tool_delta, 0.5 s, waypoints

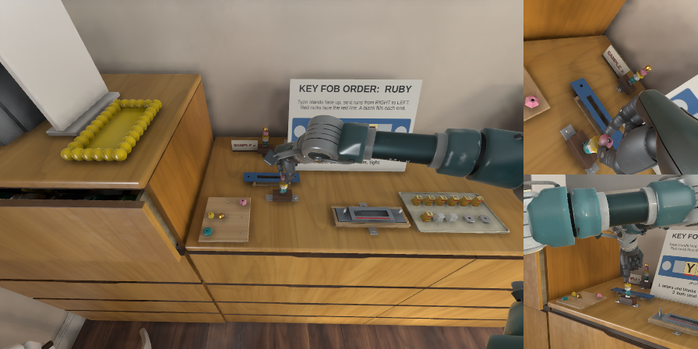R 63 443 423, 1 100 0, -40 0 92, 7, tips 15 31 124, 15 60 126, 7 45 66, -10 41 59, -21 41 54. Base. Head 0 46. Camera 546, 0 72 70, 100 0 0

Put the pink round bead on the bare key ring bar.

R500500508500500500493t501506499i501495498m500500500r500500500l501499501 B499500500 E499501
